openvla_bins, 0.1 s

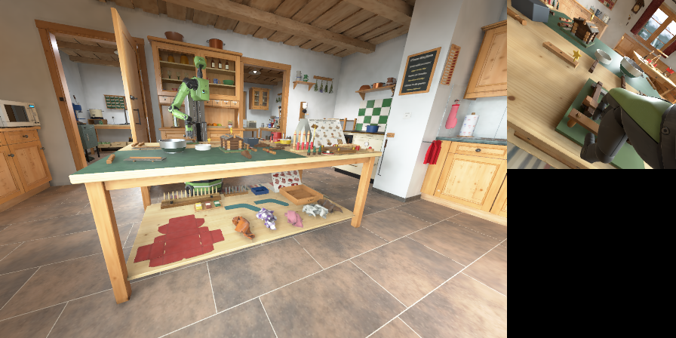R -647 -321 1769, -2 95 30, 38 28 -88, 16, tips 17 25 107, 17 68 108, 6 44 68, -10 41 61. Base. Camera 988, 2 -96 -27

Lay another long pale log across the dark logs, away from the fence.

128 128 128 128 128 128 42 128 128 128 128 128 128 128 127 129 128 128 128 128 128 128
